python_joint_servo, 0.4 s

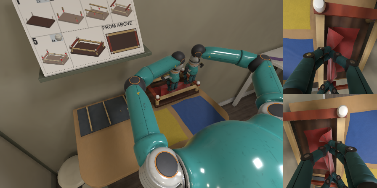R joints 108 69 -68 99 -89 90 51, 563 -213 113, 14 0 -99, -99 -6 -14, 0, tips 0 -7 146, 12 4 148, -12 4 148. L joints 123 25 -76 72 -91 90 76, 554 -82 107, 15 0 -99, 99 5 15, 0, tips 0 6 146, 12 -4 148, -12 -4 147. Torso joints 380. Base. Camera -29 322 719, 68 -24 -69, -36 -93 -3
right.servo_j([1.892, 1.211, -1.179, 1.727, -1.558, 1.572, 0.899])
right.gripper.move(0.000)
right.move_thumb(0.000, -0.007, 0.146)
right.move_index(0.012, 0.004, 0.148)
right.move_middle(-0.012, 0.004, 0.148)
left.servo_j([2.152, 0.438, -1.324, 1.251, -1.588, 1.563, 1.333])
left.gripper.move(0.000)
left.move_thumb(0.000, 0.006, 0.146)
left.move_index(0.012, -0.004, 0.148)
left.move_middle(-0.012, -0.004, 0.147)
torso.move(0.380)
base.move(0.000, 0.000, 0.000)

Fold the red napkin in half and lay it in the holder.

right.servo_j([1.893, 1.211, -1.180, 1.732, -1.571, 1.567, 0.903])
right.move_thumb(0.000, 0.008, 0.139)
right.move_index(0.012, -0.009, 0.141)
right.move_middle(-0.012, -0.009, 0.141)
left.servo_j([2.152, 0.443, -1.326, 1.260, -1.599, 1.554, 1.339])
left.move_thumb(0.000, -0.009, 0.139)
left.move_index(0.012, 0.009, 0.141)
left.move_middle(-0.012, 0.008, 0.142)
